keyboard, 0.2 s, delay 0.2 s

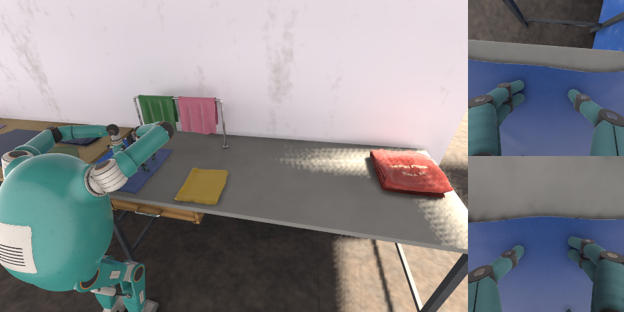R -568 858 1231, 0 100 1, -24 1 -97, 69, tips 0 -44 145, 12 42 146, -12 43 147. L -747 859 1274, -1 100 0, 23 0 97, 69, tips 0 44 145, 12 -43 147, -12 -43 147. Base. Camera 1683, -3 55 83, 100 6 0

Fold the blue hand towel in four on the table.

R> f3 L> f3
